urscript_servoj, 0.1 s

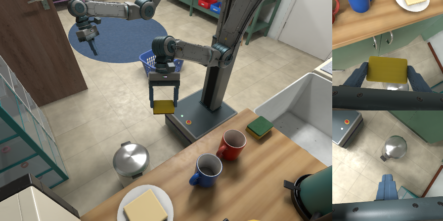R joints 45 -1 60 19 -106 55, 723 -165 1016, -4 32 -95, 76 62 18, 0. L joints 25 3 94 -22 -98 -124, 654 346 1025, 31 41 -86, 88 -46 10, 79. Torso joints 916. Camera 939 760 1548, -39 -54 -74, -81 58 0
servoj([0.7857, -0.0144, 1.0546, 0.3297, -1.8586, 0.9598]) # right
rq_move(255) # right
servoj([0.4303, 0.0494, 1.6360, -0.3811, -1.7019, -2.1596]) # left
rq_move(72) # left
set_torso([0.916])

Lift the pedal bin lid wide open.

servoj([0.7527, -0.0197, 1.0597, 0.3914, -1.7915, 1.1505]) # right
servoj([0.3757, 0.0289, 1.7486, -0.3173, -1.6913, -2.2977]) # left
rq_move(94) # left
